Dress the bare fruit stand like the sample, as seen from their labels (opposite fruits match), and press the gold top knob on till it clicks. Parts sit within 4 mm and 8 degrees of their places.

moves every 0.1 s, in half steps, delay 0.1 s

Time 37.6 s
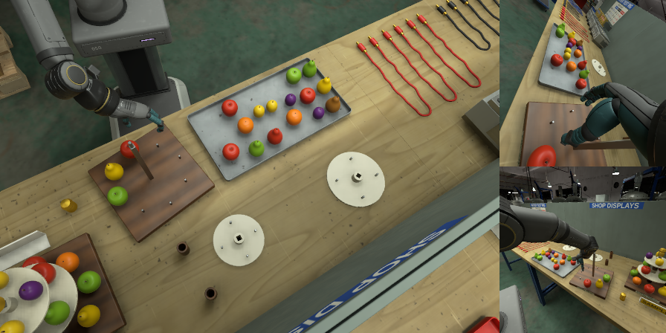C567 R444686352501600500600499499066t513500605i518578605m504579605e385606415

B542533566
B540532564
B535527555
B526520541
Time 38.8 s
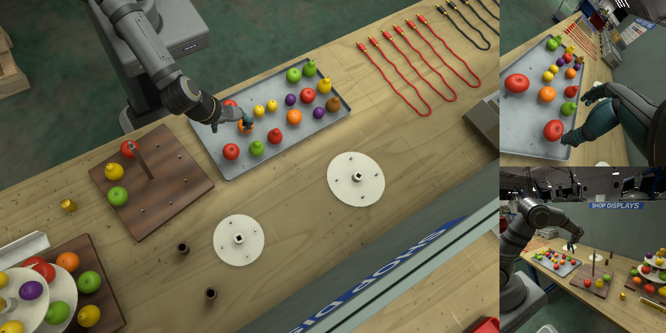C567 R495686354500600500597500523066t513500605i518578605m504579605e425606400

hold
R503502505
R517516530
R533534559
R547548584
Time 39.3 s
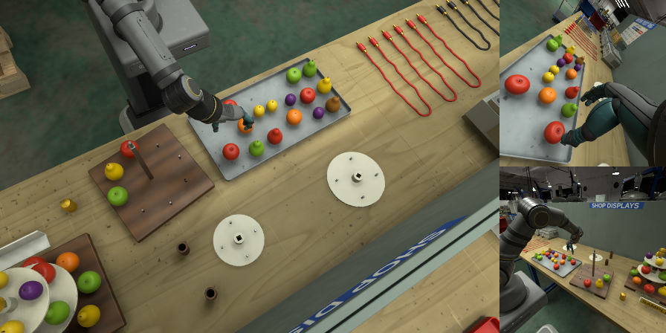C567 R496688356500600500597500523066t513500605i518578605m504579605e426606400

R551556591
R545562583
R534562563
R520544539500498500500
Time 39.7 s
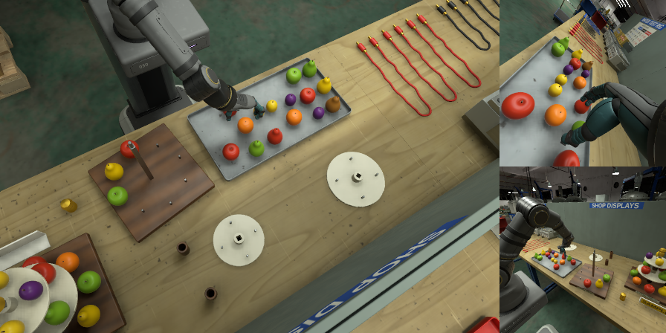C567 R504698371500600500597500523066t513500605i518578605m504579605e428605401

hold
hold
hold
hold
R499524498
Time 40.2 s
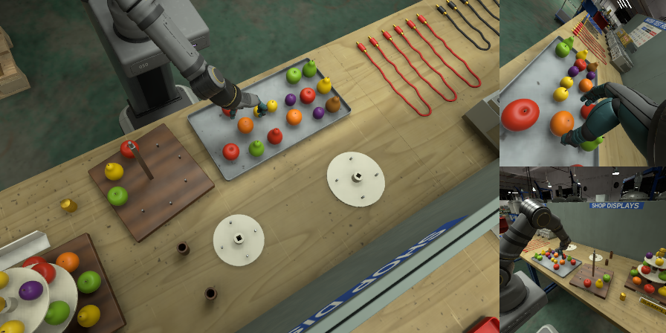C567 R506702374500600500597500523066t513500605i518578605m504579605e430607400

R499546498
R499564498
R498562499
R498550499
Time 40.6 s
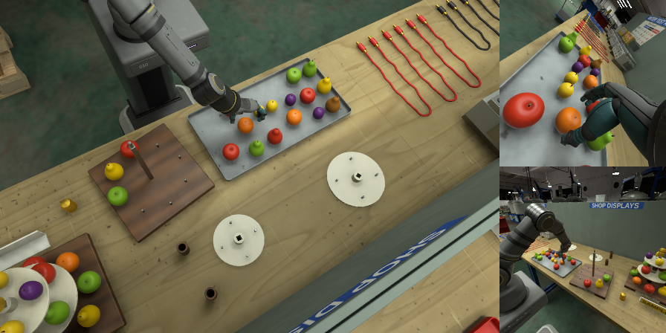C567 R506709374500600500597500523066t513500605i518578605m504579605e431610396

R498534499
R501518498
hold
hold
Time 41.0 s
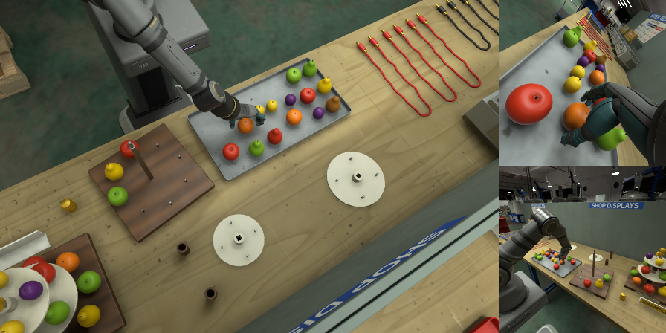C567 R506715374500600500597500523066t513500605i518578605m504579605e431614393

hold
R498500499t500502500i499497500m500497500
R498502499t500508500i499491500m500492500
Rt500511500i500488500m500488500
Rt500511500i500488500m500488500
Rt500511500i500488500m500488500
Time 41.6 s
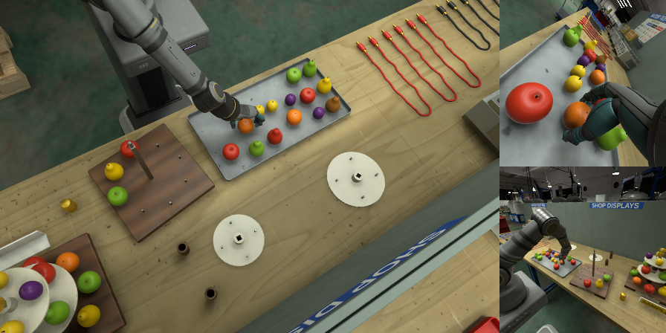C567 R506716374500600500597500523053t513506605i518570605m504572606e431615392

R500494500t500498500i500497500m500487500
R498466499t500504499m500500499
R493434494500502500500t500511499i500497499
R467410468500508500500t500518498i500494499m500501498
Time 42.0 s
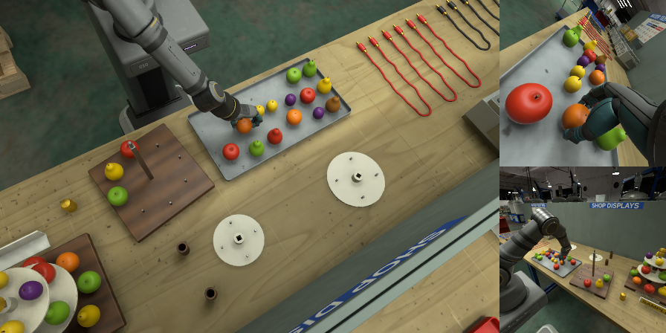C567 R506714374500600500597500523045t513506605i518564606m504563606e431614393

R440408440502516501500t500513499m500498499
R414418414502522501500t501513499i499490499m500493499
R401428400502526501500
R396434394500526500500m500494499
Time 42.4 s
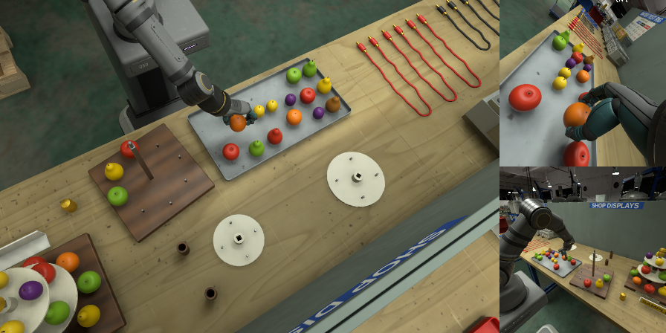C567 R498700366500600500599500516043t512510604i518565605m503567605e425606400

R395436392500528500500
R395438392500528500500
R395438394500528500500
R395438394500526500500
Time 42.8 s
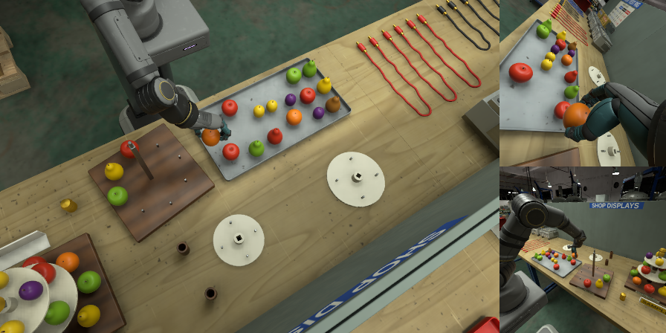C567 R481689348500600500600500500043t513509605i517564606m503565605e419603403

R395438394500526500500
R395440394500526500500
R395444394500528500500
R393460391499528502500
